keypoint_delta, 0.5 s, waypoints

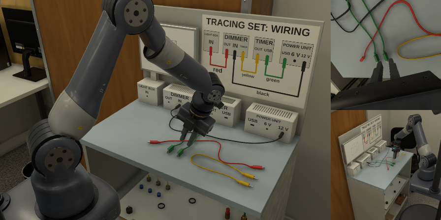R 53 593 878, -29 94 20, 76 35 -55, 19. Base. Camera 663, -1 48 88, 100 3 0

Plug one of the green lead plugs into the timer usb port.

R508555497474480515464487524
